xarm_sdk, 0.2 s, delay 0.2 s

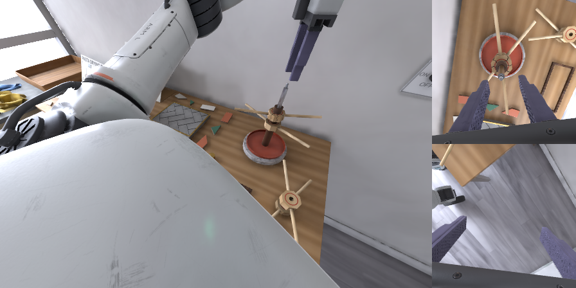R 470 -215 290, 0 0 -100, 93 -37 0, 128. L 577 287 365, -1 -1 -100, -70 -71 1, 51. Base. Head 53 49. Camera 118 62 557, 40 53 -75, 80 -61 0
right.set_servo_cartesian([470.5, -215.1, 290.2, -180.0, 0.0, 68.0])
right.set_gripper_position(850)
left.set_servo_cartesian([576.9, 286.6, 365.0, 179.5, 0.1, -44.6])
left.set_gripper_position(339)
base.move(0.0, 0.0, 0.0)
head.move(52.7, 48.6)

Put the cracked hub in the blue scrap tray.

right.set_servo_cartesian([470.3, -215.4, 290.2, -179.9, 0.0, 68.0])
left.set_servo_cartesian([580.6, 289.9, 352.0, 180.0, 0.1, -46.1])
base.move(-0.1, 0.0, 0.0)
